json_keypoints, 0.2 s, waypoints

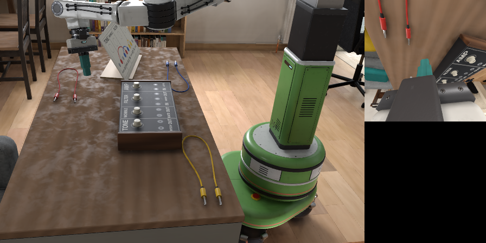R 831 163 117, -13 29 -95, -91 -43 0, 0. Base. Camera 667 1435 655, -13 -85 -50, -99 12 6
{"arm": {"points": [846.6, 128.6, 231.2, 839.6, 167.6, 117.5, 821.5, 159.1, 117.5]}, "base": [0.0, 0.0, 0.000]}

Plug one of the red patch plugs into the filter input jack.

{"arm": {"points": [879.1, 70.6, 204.5, 885.6, 141.2, 104.5, 837.4, 128.1, 104.6]}, "base": [0.0, 0.0, -0.001]}
